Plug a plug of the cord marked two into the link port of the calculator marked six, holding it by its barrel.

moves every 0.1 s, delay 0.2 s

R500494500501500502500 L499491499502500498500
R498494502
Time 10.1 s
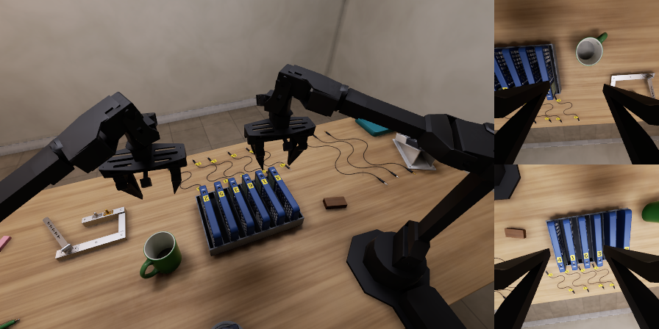C545 R519605354502600499404502472066 L451606332498600498404498473066

R495496504502499503496
R488498511504498504500
R479502519507497505496
R469505529510496506500
R459509538512494507497
R452511544514493508500
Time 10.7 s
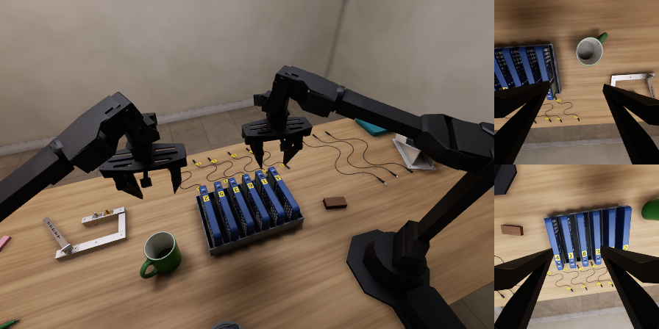C545 R515607358500600503404501470058 L451606332499600499404498473066

R449511548515493509496
R448512550516493509500
R449514551516493509496
R449517551516493509500
R450520550516493509496
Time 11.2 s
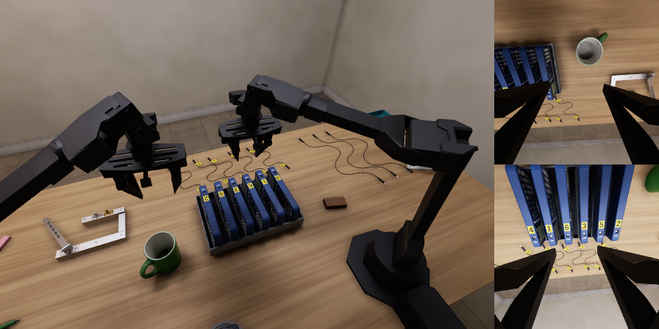C545 R497615374491598520408500461047 L451606332499600499404498473066

R451521549516493509500
R452522548516493509496
R452523547516493510500
R452524547516493510496
R454525547516493510500
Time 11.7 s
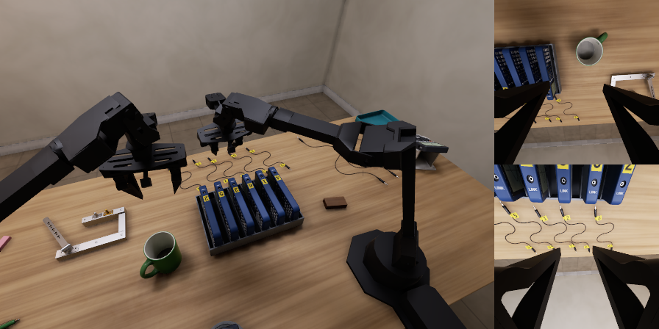C545 R478627391480591536412500452039 L451606332499600499404498473066

R456526546516492509497
R460526544516493509500
R463526540516493509496
R468525535514494508500
R473523530513494508496
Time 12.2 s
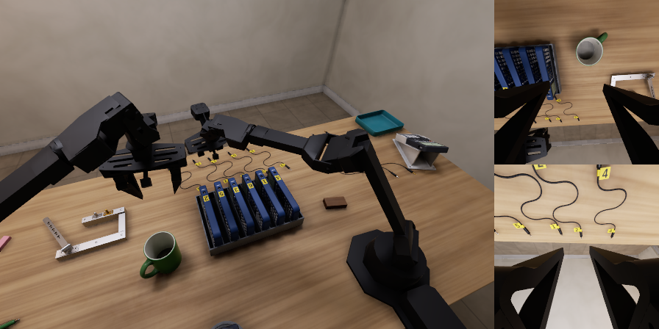C545 R461643407468581550418502443028 L451606332499600499404498473066

R478520525511495508500
R483516521510496508500
R486511518509497507500
R490506514508498506500
R493503511
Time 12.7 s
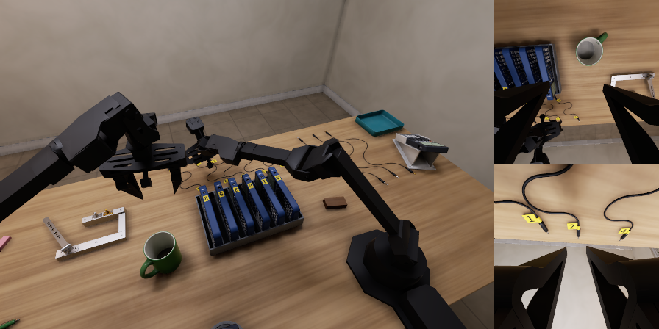C545 R452658416459571557422505438024 L451606332499600499404498473066

R495498509505499504500
R497496507
hold
hold
hold
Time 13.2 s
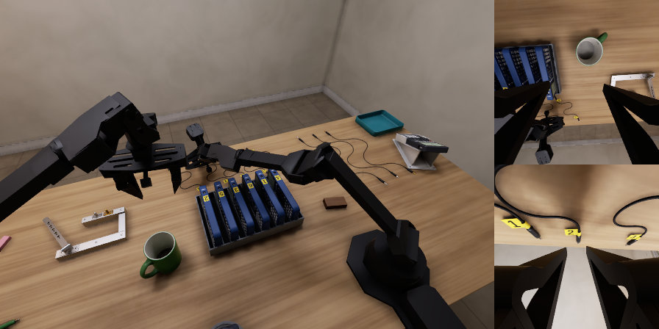C545 R450662418455566560423506436024 L451606332499600498404498473066

hold
R495489504502501503500
R490489504502502503495
R488492505502504504500
R487493504503504504500
R487496501503503504500
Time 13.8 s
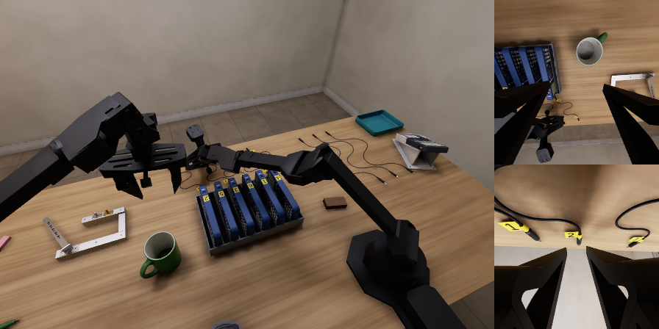C545 R449664419456566561423507437019 L451606332499600498404498473066

R488497499
R490495498
R493494498501500503481
R494492498
hold
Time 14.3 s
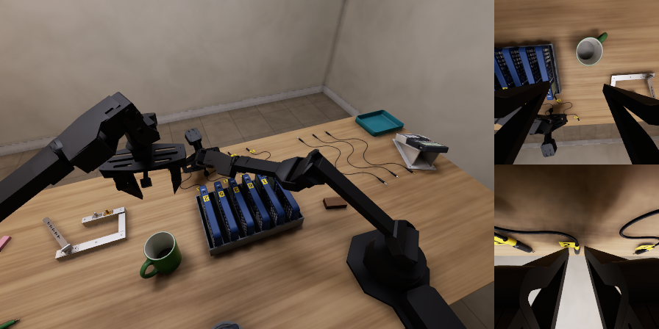C545 R448668420458565564420507440019 L451606332499600498404498473066

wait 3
R495488497
R496484497
R498475495496501502500
R502464493492504502500
R509452488486507502500
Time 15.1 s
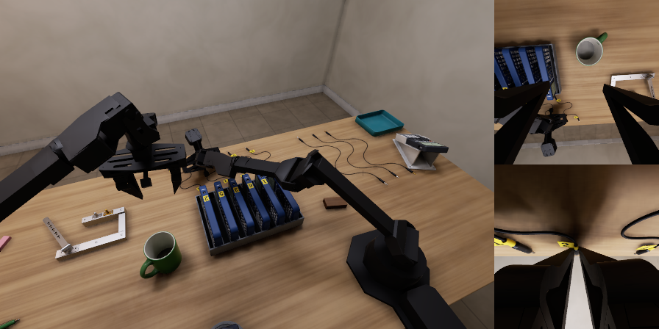C545 R448668420458565564420506441006 L451606332499600498404498473066

R514439485483509503500
R519429484481510504500
R523426485481512504500
R527430486480512504500
R528435487480512503500
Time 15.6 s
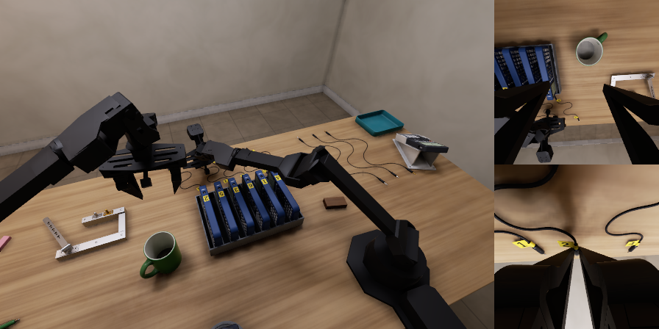C545 R454661413467580550414497449006 L451606332499600498404498473066

R529438486480512504500
R529441485481512504500
R529444485481513504500
R530448484480513503500
R529454483480512502500
